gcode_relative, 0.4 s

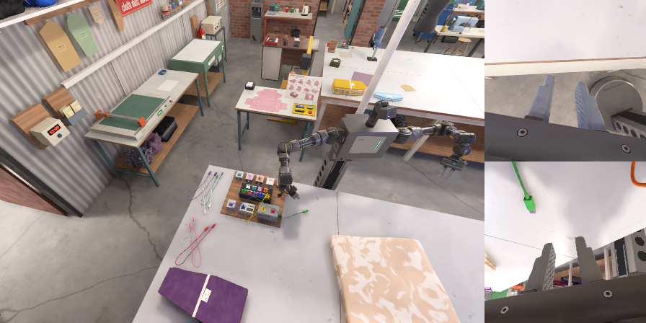R 400 -510 1007, -8 61 -79, -89 -40 -22, 27. L 335 522 1165, 46 -27 -85, -50 -87 0, 27. Base. Camera 1267 -906 2391, -66 -1 -75, -1 100 -1

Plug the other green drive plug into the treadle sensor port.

T1 G91 G1 X57.7 Y37.9 Z-52.1 A1.7 B11.6 C-7.2 S26.7
